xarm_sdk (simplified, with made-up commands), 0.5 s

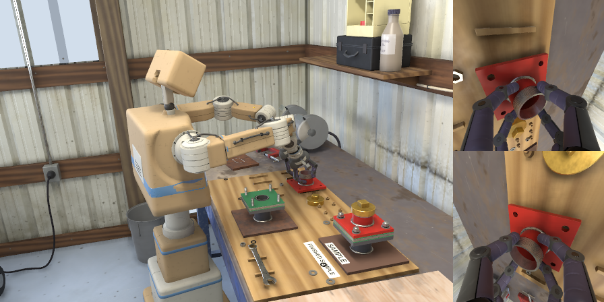R 580 -43 72, 48 13 -87, -87 13 -47, 28, tips 0 -22 146, 0 22 146. L 590 23 73, 43 -27 -86, 87 -13 47, 28, tips 0 22 146, 0 -23 147. Base. Camera -286 -1391 740, 33 89 -32, 93 -37 -7
right.set_servo_cartesian([580.2, -42.6, 71.8, -151.7, 10.3, -93.1])
right.set_gripper_position(187)
right.move_thumb(0.0, -22.4, 146.4)
right.move_index(0.0, 22.0, 146.1)
left.set_servo_cartesian([590.5, 23.0, 73.2, 151.5, 10.3, 76.3])
left.set_gripper_position(189)
left.move_thumb(0.0, 21.9, 146.5)
left.move_index(0.0, -22.7, 146.6)
base.move(0.0, 0.0, 0.0)

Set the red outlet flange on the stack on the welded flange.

right.set_servo_cartesian([583.1, -24.2, 72.3, -151.5, 10.7, -93.0])
right.set_gripper_position(112)
right.move_thumb(0.0, -21.2, 145.7)
right.move_index(0.0, 21.1, 146.0)
left.set_servo_cartesian([587.8, 4.5, 72.2, 151.5, 10.9, 76.0])
left.set_gripper_position(117)
left.move_thumb(0.0, 22.0, 146.5)
left.move_index(0.0, -21.1, 146.6)
base.move(0.0, 0.2, 0.0)
